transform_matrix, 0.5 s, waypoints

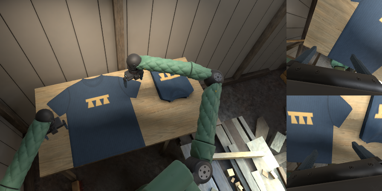R 741 -233 293, 0 0 -100, 0 -100 0, 110. L 709 330 229, 0 0 -100, 0 -100 0, 110. Base. Camera 70 214 1430, 41 -33 -85, -56 -83 5
right matrix: 1.000 0.000 -0.001 0.741 0.000 -1.000 -0.001 -0.233 -0.001 0.001 -1.000 0.293; gripper: 0.110
left matrix: 1.000 0.000 -0.001 0.709 0.000 -1.000 0.000 0.330 -0.001 0.000 -1.000 0.229; gripper: 0.110
base: 0.000 0.000 0.000

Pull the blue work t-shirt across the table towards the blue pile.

right matrix: 1.000 0.000 -0.001 0.741 0.000 -1.000 -0.001 -0.234 -0.001 0.001 -1.000 0.294
left matrix: 1.000 0.000 -0.001 0.709 0.000 -1.000 0.000 0.329 -0.001 0.000 -1.000 0.231
base: 0.015 -0.006 0.063
